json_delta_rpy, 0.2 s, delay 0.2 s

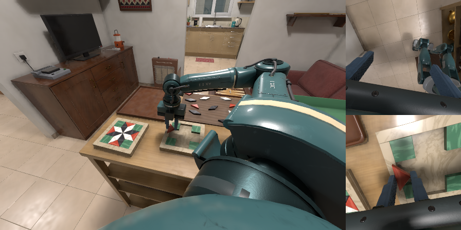R 347 -371 60, 1 1 -100, -90 -45 -1, 28. L 262 402 379, 0 0 -100, 0 -100 0, 110. Base. Head -50 40. Camera 84 -65 469, 49 -59 -64, -77 -64 0

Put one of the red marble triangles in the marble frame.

{"right": {"position": {"x": -2.3, "y": 0.8, "z": -6.1}, "rotation": {"roll": 0.0, "pitch": 0.0, "yaw": 0.2}, "grip": 0.16}}
